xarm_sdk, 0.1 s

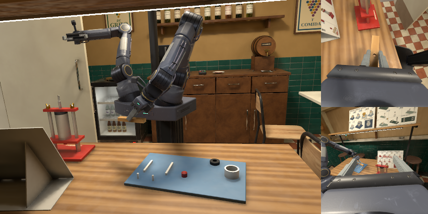R 271 -355 559, 70 71 -7, 71 -71 -3, 110. L 465 206 194, 11 -67 -73, -99 -16 0, 23. Base. Camera 1225 879 491, -80 -55 -25, -55 83 -5
right.set_servo_cartesian([271.3, -354.5, 559.2, -157.2, -85.7, 22.4])
right.set_gripper_position(850)
left.set_servo_cartesian([464.8, 205.5, 194.2, -180.0, -42.8, -81.1])
left.set_gripper_position(179)
base.move(0.0, 0.0, 0.0)

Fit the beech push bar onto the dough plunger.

right.set_servo_cartesian([271.3, -354.6, 559.3, -158.3, -85.7, 23.5])
left.set_servo_cartesian([480.1, 162.6, 229.6, -180.0, -43.0, -78.0])
left.set_gripper_position(0)
base.move(-0.1, 0.1, 0.0)
